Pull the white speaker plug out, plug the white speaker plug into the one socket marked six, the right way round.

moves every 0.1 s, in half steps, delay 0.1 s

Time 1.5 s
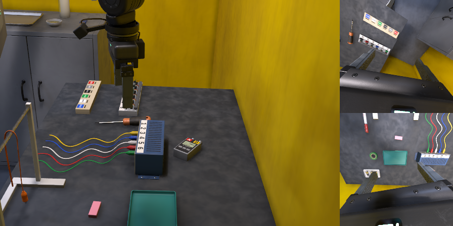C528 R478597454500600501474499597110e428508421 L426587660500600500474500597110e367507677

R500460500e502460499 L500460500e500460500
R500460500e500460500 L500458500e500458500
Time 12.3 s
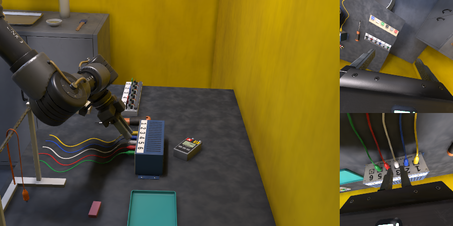C528 R475668527556583500501500600020e440604460 L426562660500600500474500597110e367480678

R501518502
R503524501
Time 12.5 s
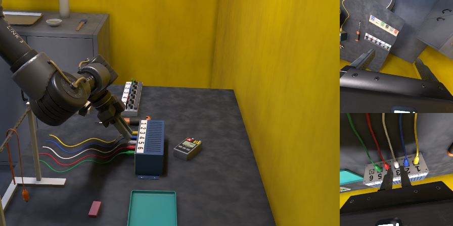C528 R475669528556583500501500600020e442602460 L426562660500600500474500597110e367480678

R507526501
R509526500
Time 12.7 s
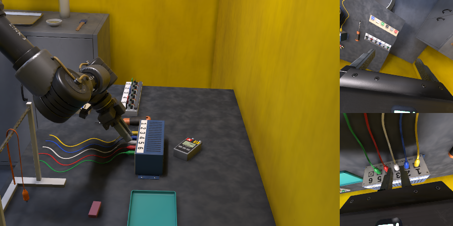C528 R475671528556583500501500600020e444600460 L426562660500600500474500597110e367480678

R508522498
R506514499
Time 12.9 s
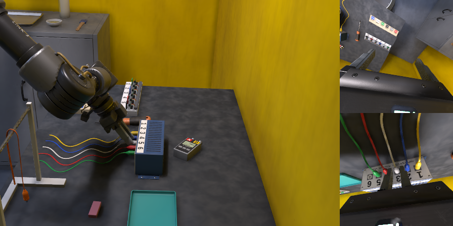C528 R476674528556583499501500600020e446599461 L426562660500600500474500597110e367480678

R504508500
R504504500
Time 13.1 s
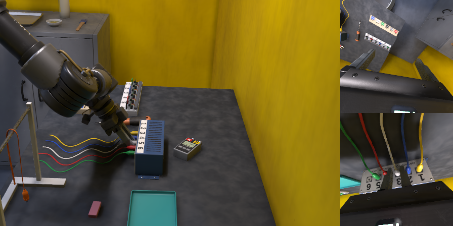C528 R477675528556583500501500600020e447598461 L426562660500600500474500597110e367480678

R503504501
R500502500
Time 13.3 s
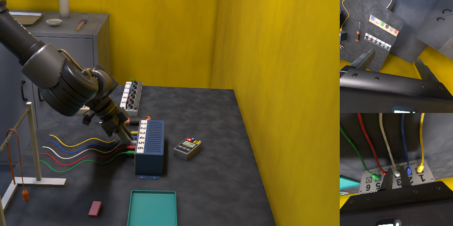C528 R477676528556583500501500600020e447598461 L426562660500600500474500597110e367480678

hold
R499500498500500500480
